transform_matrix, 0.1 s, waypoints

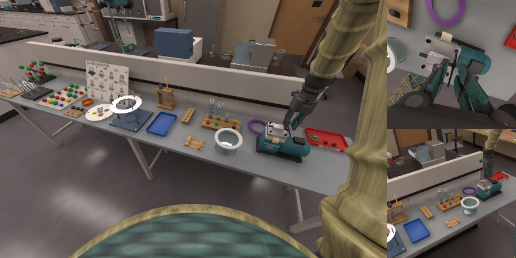R 628 -476 215, -6 2 -100, -28 -96 0, 24. Base. Head 0 46. Camera 131 -1 691, 70 0 -72, 0 -100 0
matrix: 0.958 -0.279 -0.064 0.628 -0.278 -0.960 0.019 -0.476 -0.067 0.000 -0.998 0.215; gripper: 0.024
base: 0.000 0.000 0.000
head: 0.001 0.801

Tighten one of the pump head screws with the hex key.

matrix: 0.932 0.362 -0.004 0.625 0.362 -0.932 -0.002 -0.477 -0.005 0.000 -1.000 0.220
base: 0.000 0.000 -0.001
head: 0.010 0.796
